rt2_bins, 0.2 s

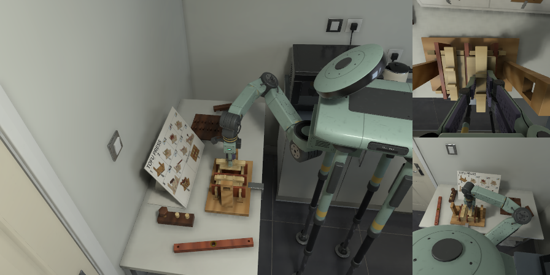R 543 120 150, 0 0 -100, 18 -98 0, 19. Base. Camera 259 1049 1227, 28 -67 -69, -94 -33 -7

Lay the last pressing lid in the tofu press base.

0 128 128 127 128 128 128 235 128 128 128
